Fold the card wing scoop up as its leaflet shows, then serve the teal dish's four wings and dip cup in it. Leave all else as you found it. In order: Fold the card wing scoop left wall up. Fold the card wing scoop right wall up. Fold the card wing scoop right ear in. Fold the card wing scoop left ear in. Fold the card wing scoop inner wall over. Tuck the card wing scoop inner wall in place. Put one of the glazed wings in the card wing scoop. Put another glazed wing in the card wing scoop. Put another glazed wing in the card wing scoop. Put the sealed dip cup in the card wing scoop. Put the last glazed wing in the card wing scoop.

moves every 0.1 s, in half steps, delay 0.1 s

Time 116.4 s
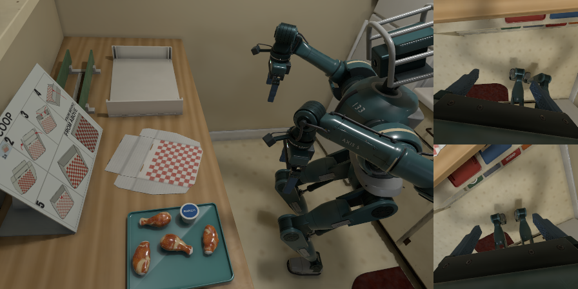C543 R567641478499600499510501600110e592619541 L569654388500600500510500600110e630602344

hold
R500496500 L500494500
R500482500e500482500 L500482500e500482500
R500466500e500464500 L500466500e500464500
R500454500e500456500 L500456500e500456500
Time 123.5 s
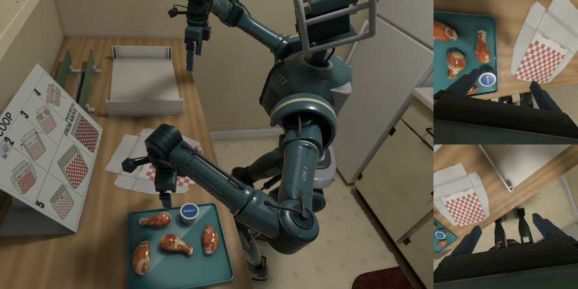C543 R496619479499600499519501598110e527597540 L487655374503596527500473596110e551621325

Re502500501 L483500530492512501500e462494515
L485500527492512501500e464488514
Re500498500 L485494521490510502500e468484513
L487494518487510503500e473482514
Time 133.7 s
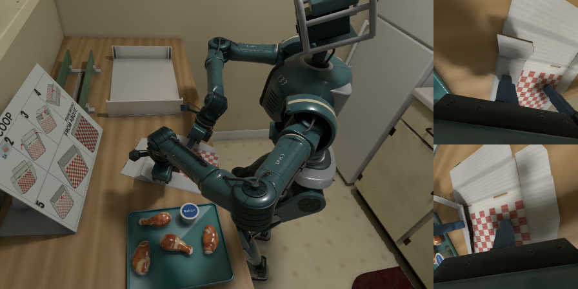C543 R493683430458588476519535592000e518626518 L483683400505597525517474595000e532616334

hold
hold
L500488500
L500464497502500501500
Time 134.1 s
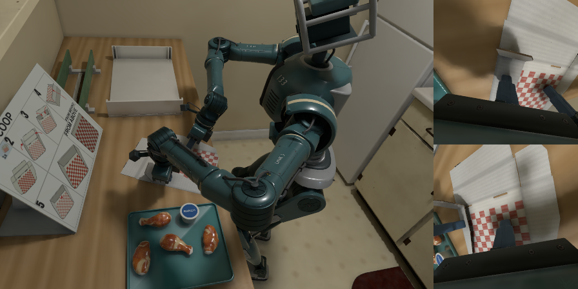C543 R493683430458588476519535592000e518626518 L483682400505597525517474595000e532616334

L500444497504498508500
R503514500501500496500 L502438501507496514500
R503498503506500490500 L505452507510494519500
R505478509511498483500 L508476512513492522500
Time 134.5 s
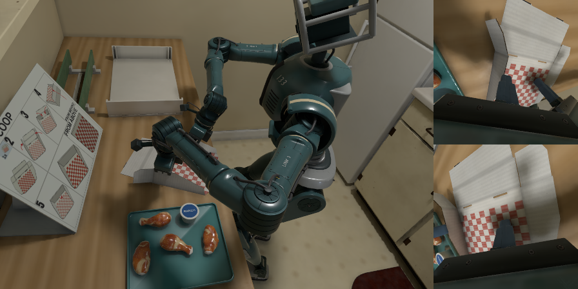C543 R493682430462589477520532592000e518625517 L484670401495595530518471594000e538616330

R504464532514496478500 L512518513513492524500
R503462555516496474500 L517556514512492526500
R499470572518496473500 L515566513510492522500
R498478580519496471500 L511556509507496516500
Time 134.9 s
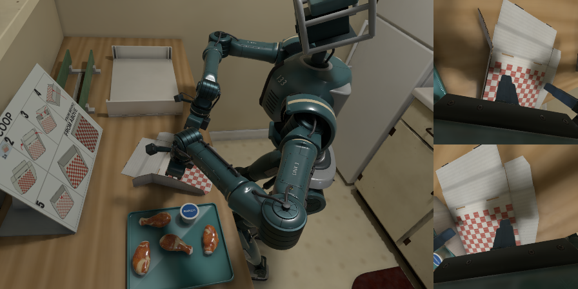C543 R494676439477596485522520596000e518621520 L487676403478590537517467593000e546619327

R498480580519496474500 L506544505
R499482572516496477500 L502534501
R501486555513498482500 L500520500500498500500
R498492540509498486500
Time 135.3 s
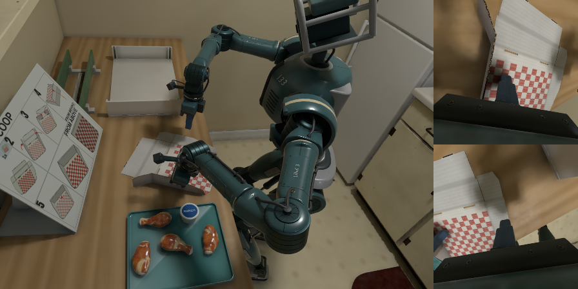C543 R494671455495600497521504598000e519617528 L488683404471588538518466592000e549621326

R497498519506500492500
hold
hold
hold
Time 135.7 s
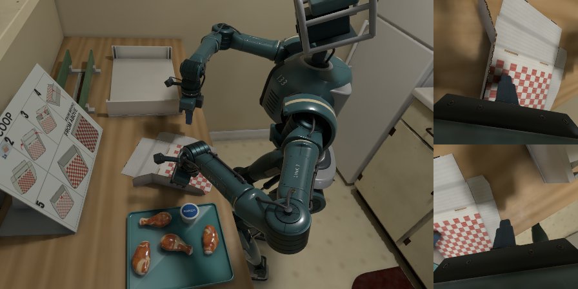C543 R494670459500600500521500598000e520616529 L488683404471588538517465592000e549621325

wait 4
R497502500
hold
hold
R500530500
R502558501498500499500
R500560500
R500550500
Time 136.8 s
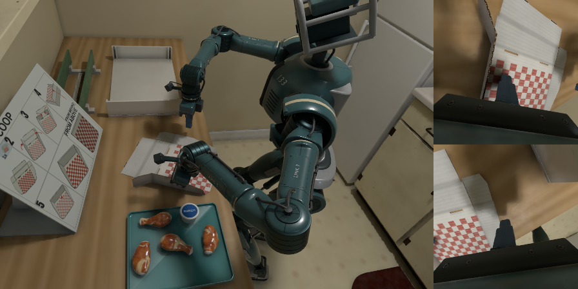C543 R495677459500600500521500598000e520620529 L488683404471588538517465592000e549621325

R500538497
R497526495
R496514486
R492512478
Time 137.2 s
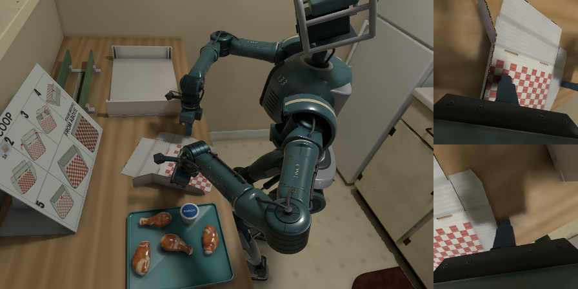C543 R495684459500600500521500598000e520624529 L488683404471588538517466592000e549621325

R492512472
R493512474497498500500
R497512479
hold
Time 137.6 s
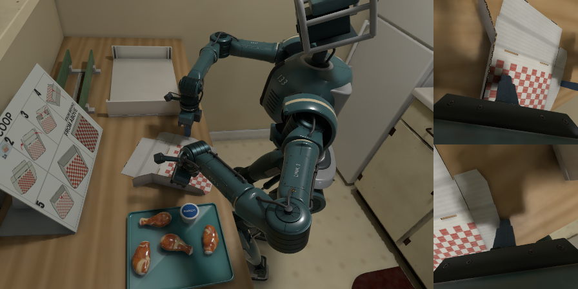C543 R494684457500600502522498598000e519624526 L488683404471588538517466592000e549621326

hold
R497500485
R497490485
R497480485
R497476485
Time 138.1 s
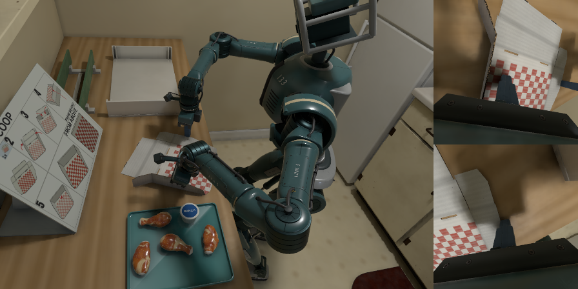C543 R494684457500600502521498598000e519623525 L488683404471588538517466592000e549621325

R499476483
R497480485
R500498497
R504518511
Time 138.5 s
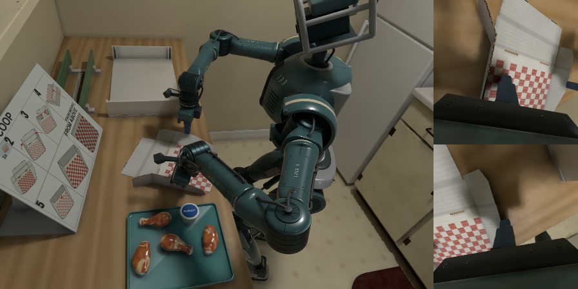C543 R494679455500600501521499598000e519621525 L488683404471588538517466592000e549621325

R504530511
R500530503
R497518495
R496504486497500500500
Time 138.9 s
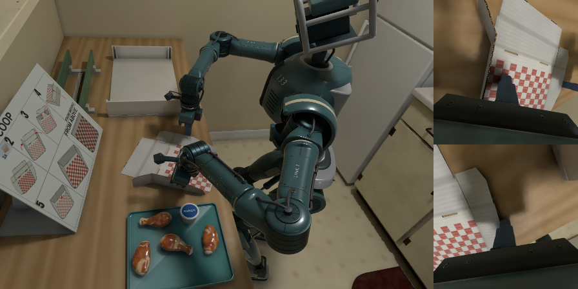C543 R494684457500600500521500598000e519624527 L488683404471588538517465592000e549621325

R496494483485500503500
R495484481469500506500
R494476476461500506500
R493474468462500508500
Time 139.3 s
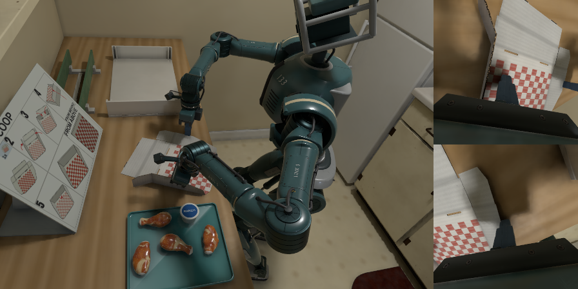C543 R494682455497599486521514597000e521626534 L488683404471588538517466592000e549621325

R492478457469500506500
R488482446476500503500
R488496440
R488500443500500500500
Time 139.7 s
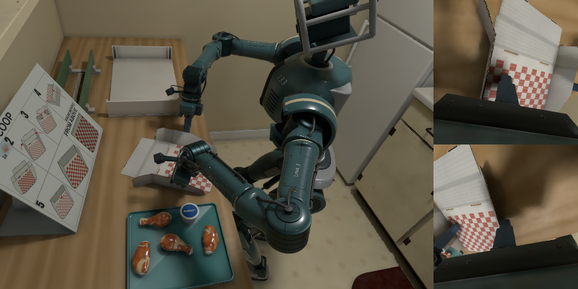C543 R492677449494595468520532593000e522628536 L488683404471588538517466592000e549621325

R490506447508500499500
R490516453513500497500
R493522465510500498500
R495526478
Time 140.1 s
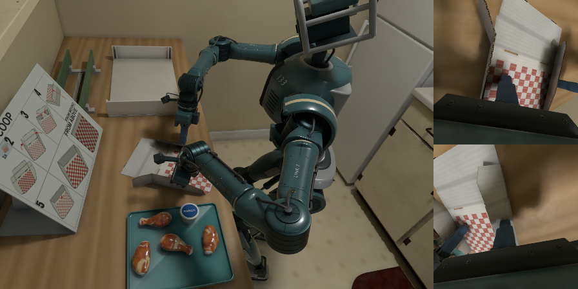C543 R490679438495596473520528594000e519627523 L488683404471588538517466592000e549621325

R496522486
R496520489
hold
hold
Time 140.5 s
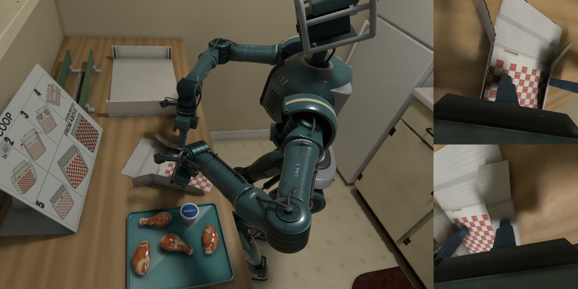C543 R490681437495597475520526594000e519628520 L488683404471588538517466592000e549621326

hold
hold
hold
hold
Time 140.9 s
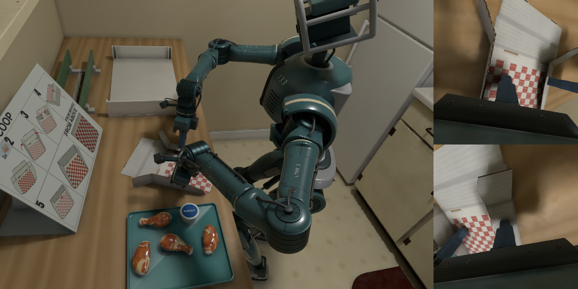C543 R490682436495597475520526594000e518628520 L488683404471588538517466592000e549621325

hold
hold
hold
R499490504500500500500
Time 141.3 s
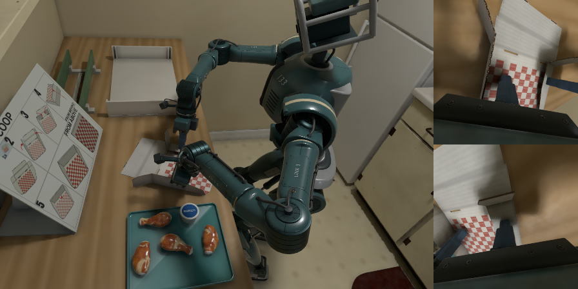C543 R490682436495597475520526595000e518628520 L488683404471588538517466592000e549621325

R503474515503500500500
R504470532507500498500
R507478545507500498500
R507496550504500498500
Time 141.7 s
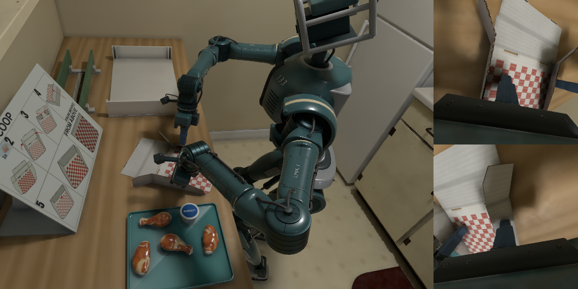C543 R491677440495597477520523595000e519625522 L488683404471588538517465592000e549621325

R501512548
R468524541
R434528536
R419524537
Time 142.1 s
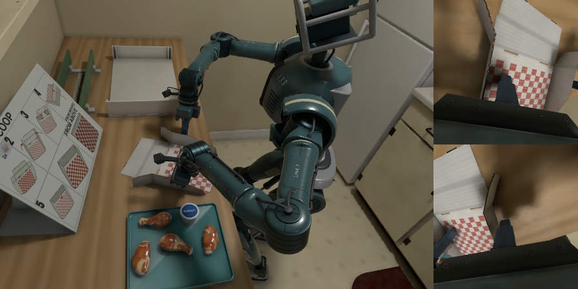C543 R489679450495598479520522595000e520626531 L488683404471588538517466592000e549621325

R424516535
R439510519
R457506501
R474502478
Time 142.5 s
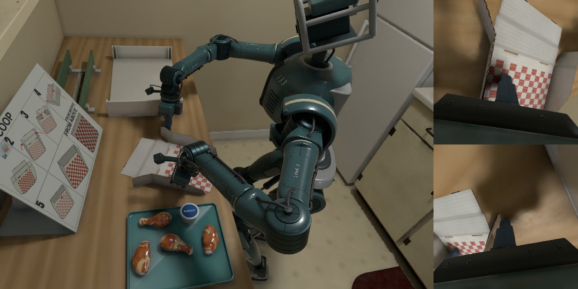C543 R474682457496598479521521596000e520628529 L488683404471588538517466592000e549621325

R485502462
R489500457
R492498460502500501540
R498494465508500499540
